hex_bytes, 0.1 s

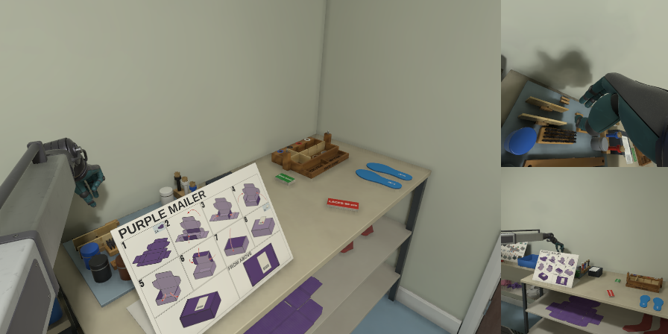R -458 490 768, 14 98 13, -39 -6 92, 24, tips 13 28 122, 21 68 123, 4 68 123, -9 31 78, -18 33 70. Base. Camera 675, -1 46 89, 100 2 0

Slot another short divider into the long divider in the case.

7EF7FC7FF800800800BC08008008008008008008008008008008008008008008008188187FF
